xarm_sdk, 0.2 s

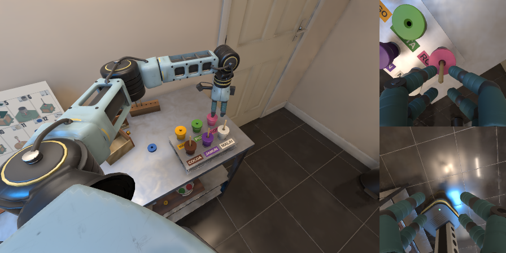R 479 -450 976, 0 -1 -100, -64 -77 0, 48, tips 19 -32 131, 19 32 132, -19 32 131, -19 -32 131. L 556 217 976, 0 -3 -100, 90 44 -1, 15, tips 19 15 131, 19 -16 131, -19 -15 131, -19 15 131. Base. Head 36 50. Camera 117 44 1422, 52 38 -77, 59 -81 0
right.set_servo_cartesian([478.6, -450.1, 975.7, 179.7, -0.4, -39.5])
right.set_gripper_position(368)
right.move_thumb(18.7, -32.2, 131.1)
right.move_index(18.6, 32.4, 131.5)
right.move_middle(-18.6, 32.0, 131.5)
right.move_ring(-18.6, -32.5, 131.3)
left.set_servo_cartesian([555.8, 217.0, 975.9, -179.3, 1.9, 116.1])
left.set_gripper_position(112)
left.move_thumb(18.7, 15.3, 130.8)
left.move_index(18.6, -15.5, 131.2)
left.move_middle(-18.6, -14.7, 130.8)
left.move_ring(-18.6, 14.8, 130.8)
base.move(0.0, 0.0, 0.0)
head.move(35.8, 49.9)

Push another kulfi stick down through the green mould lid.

right.set_servo_cartesian([478.5, -450.0, 975.8, 179.7, -0.4, -39.5])
right.move_thumb(19.0, -32.0, 130.9)
right.move_index(18.6, 32.3, 131.6)
right.move_middle(-18.6, 31.9, 131.5)
right.move_ring(-18.6, -32.4, 131.3)
left.set_servo_cartesian([555.7, 217.0, 976.1, -179.3, 1.9, 116.1])
left.move_thumb(18.7, 15.4, 130.8)
left.move_index(18.6, -16.0, 131.1)
left.move_middle(-18.6, -14.8, 130.8)
left.move_ring(-18.6, 14.7, 130.8)
base.move(0.2, -0.1, 0.0)
